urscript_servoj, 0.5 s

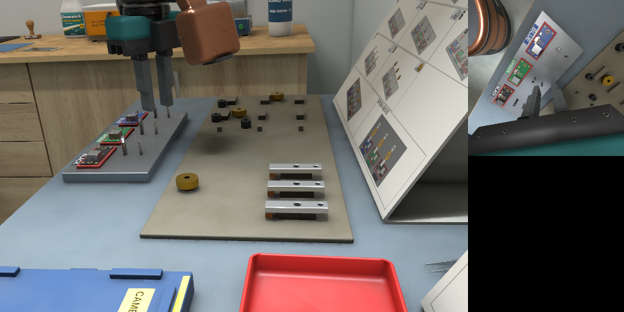R joints -1 9 96 0 76 54, 738 14 64, -1 0 -100, 79 61 -1, 22. Camera 769 -624 230, 11 92 -38, 99 -14 -5
servoj([-0.0218, 0.1496, 1.6690, -0.0036, 1.3271, 0.9339])
rq_move(203)

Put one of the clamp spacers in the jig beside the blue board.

servoj([-0.1660, 0.3273, 1.4426, 0.0016, 1.3661, 0.0661])
